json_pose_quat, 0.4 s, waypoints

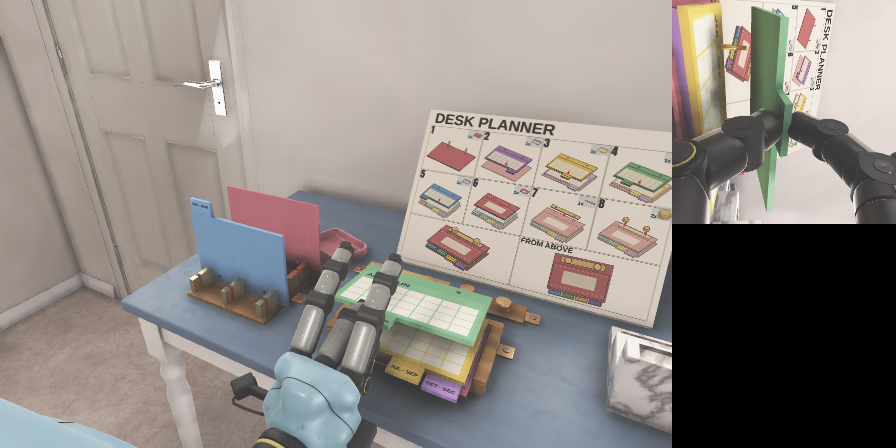R 635 -289 97, 98 17 11, -11 1 99, 0, tips 0 -12 174, 30 97 176, 0 10 177, -30 95 176. Base. Camera 293 -522 450, 68 57 -46, 63 -77 -2
{"arm": {"position": [0.635, -0.289, 0.097], "rotation": [0.487, 0.424, 0.517, 0.562], "gripper": 0.000, "thumb": [0.000, -0.012, 0.174], "index": [0.030, 0.097, 0.176], "middle": [0.000, 0.010, 0.177], "ring": [-0.030, 0.095, 0.176]}, "base": [0.000, 0.000, 0.000]}

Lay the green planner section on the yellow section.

{"arm": {"position": [0.634, -0.288, 0.087], "rotation": [0.499, 0.421, 0.505, 0.564], "thumb": [0.000, 0.009, 0.164], "index": [0.030, 0.094, 0.176], "middle": [0.000, -0.025, 0.156], "ring": [-0.030, 0.095, 0.177]}}
